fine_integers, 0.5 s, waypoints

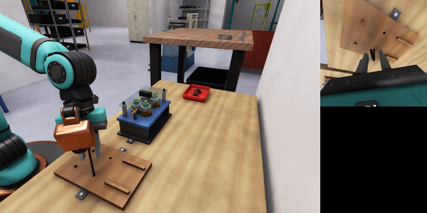R 662 -58 74, 14 -19 -97, 83 55 1, 30. Camera 952 -309 412, -29 82 -49, 94 33 0
66206,-5755,7450,13882,25758,-1462,3026

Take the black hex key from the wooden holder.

66279,-5718,7120,13955,25765,-1484,27
